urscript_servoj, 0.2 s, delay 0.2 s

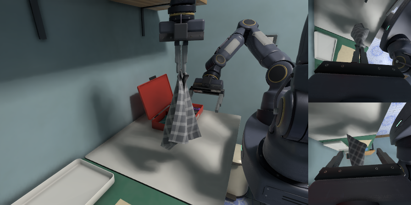R joints 40 44 65 130 -26 19 -52, 336 16 194, 3 79 -61, -100 4 0, 105. L joints -89 40 -105 98 19 88 90, 360 180 367, 0 -1 -100, -95 -30 0, 3. Torso joints 537. Base. Camera 190 631 451, 47 -81 -36, -87 -49 -4
servoj([0.7059, 0.7653, 1.1274, 2.2740, -0.4530, 0.3278, -0.8993]) # right
rq_move(11) # right
servoj([-1.5616, 0.6964, -1.8401, 1.7132, 0.3399, 1.5275, 1.5688]) # left
rq_move(248) # left
set_torso([0.537])
set_base([0.000, 0.000, 0.0000])

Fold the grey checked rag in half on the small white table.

rq_move(242) # left
set_base([0.000, 0.000, -0.0004])
